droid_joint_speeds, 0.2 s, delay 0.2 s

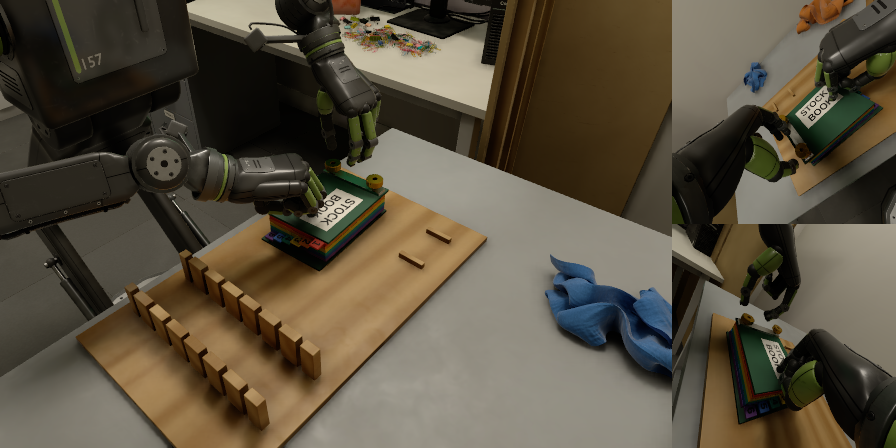R joints 73 39 -89 113 -135 27 -148, 460 33 861, 22 38 -90, 45 78 44, 0, tips 21 44 80, 17 51 125, 6 44 74, -10 40 67, -23 39 60. L joints 115 51 -119 132 57 -64 84, 424 157 895, 0 0 -100, -99 13 0, 39, tips 15 -20 125, 24 -74 126, 6 -74 126, -10 -40 66, -22 -40 59. Torso joints 337. Base. Camera 870 -370 1314, -51 58 -64, 75 66 -1

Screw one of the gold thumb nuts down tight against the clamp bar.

[0.00, 0.00, 0.00, 0.00, 0.00, 0.00, 0.00, 1.00, 0.000, 0.000, 0.000, 0.000, 0.000, 0.000, 0.000, 0.000, 0.000, 0.000, 0.000, 0.000, 0.000, 0.000, 0.000, -0.06, -0.58, 0.11, -0.23, 0.51, -0.84, 1.41, 0.60, 0.000, 0.000, 0.000, 0.000, 0.000, 0.000, 0.000, 0.000, 0.000, 0.000, 0.000, 0.000, 0.000, 0.000, 0.000, 0.000, 0.000, 0.000, 0.00]
